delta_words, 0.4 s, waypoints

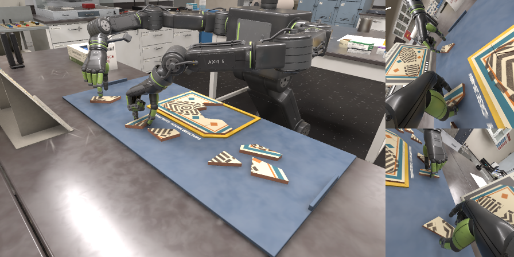R -313 347 875, 0 100 -2, 3 -2 -100, 36, tips 15 12 124, 15 82 125, 7 44 74, -10 40 66, -21 39 60. L -147 372 710, -13 97 -18, 85 2 -52, 21, tips 15 -21 124, 15 -69 126, 6 -43 68, -10 -40 60, -21 -40 54. Base. Camera 399, 1 49 87, 100 -2 0

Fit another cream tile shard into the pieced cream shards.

R right 0 close 1t500500499i500500500m500500500r500500500l500500500 L right 8 up 29 ccw 5 tipleft 1 close 14t500494499i501505499m500499497r499498498l500499499 B500500500
